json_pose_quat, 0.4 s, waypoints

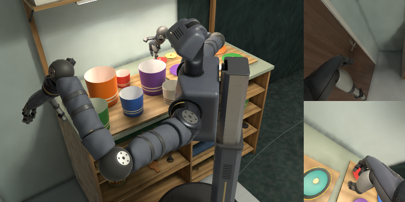R 338 -673 113, 0 1 -100, 58 -81 0, 20, tips 15 22 124, 16 72 125, 6 43 74, -10 40 64, -21 39 58. L 519 321 406, 0 0 -100, -100 0 0, 96, tips 15 12 123, 21 -106 124, 4 -106 125, -13 -107 122, -28 -104 102. Base. Camera -9 1061 1056, 17 -79 -59, -98 -17 -6
{"right": {"position": [0.338, -0.673, 0.113], "rotation": [0.003, -0.952, -0.307, -0.001], "gripper": 0.020, "thumb": [0.015, 0.022, 0.124], "index": [0.016, 0.072, 0.125], "middle": [0.006, 0.043, 0.074], "ring": [-0.010, 0.040, 0.064], "little": [-0.021, 0.039, 0.058]}, "left": {"position": [0.519, 0.321, 0.406], "rotation": [0.000, 0.707, -0.707, 0.000], "gripper": 0.096, "thumb": [0.015, 0.012, 0.123], "index": [0.021, -0.106, 0.124], "middle": [0.004, -0.106, 0.125], "ring": [-0.013, -0.107, 0.122], "little": [-0.028, -0.104, 0.102]}, "base": [0.000, 0.000, 0.000]}

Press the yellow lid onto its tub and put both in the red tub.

{"right": {"position": [0.282, -0.805, 0.083], "rotation": [0.000, -0.976, -0.216, -0.001], "gripper": 0.021, "index": [0.016, 0.071, 0.125], "middle": [0.007, 0.043, 0.074], "ring": [-0.010, 0.040, 0.066], "little": [-0.021, 0.039, 0.060]}, "left": {"position": [0.519, 0.321, 0.405]}}
